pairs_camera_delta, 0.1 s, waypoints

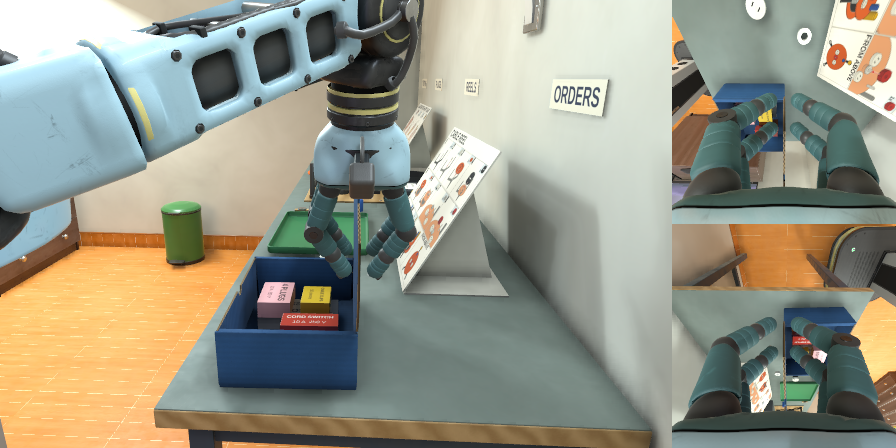R 23 29 465, 1 87 49, -100 -1 4, 14, tips 19 -15 131, 19 15 131, -19 15 131, -19 -15 131. L 34 -92 860, -1 100 9, 100 1 -3, 13, tips 19 15 131, 19 -15 131, -19 -15 131, -19 15 131. Base. Camera 379, 1 -96 -29

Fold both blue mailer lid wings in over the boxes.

R: position x=+1 y=-13 z=+44 rotation rx=-0.1 ry=+4.2 rz=+1.4 grip=-1 thumb thumb_x=+0 thumb_y=+0 thumb_z=+0 index index_x=+0 index_y=+0 index_z=+0 middle middle_x=+0 middle_y=+0 middle_z=+0 ring ring_x=+0 ring_y=+0 ring_z=+0 | L: position x=-2 y=+14 z=-41 rotation rx=+0.1 ry=-5.3 rz=-1.5 grip=+1 thumb thumb_x=+0 thumb_y=+0 thumb_z=+0 index index_x=+0 index_y=+0 index_z=+0 middle middle_x=+0 middle_y=+0 middle_z=+0 ring ring_x=+0 ring_y=+0 ring_z=+0 | base forward=+0 left=+0 turn_left=+0.0
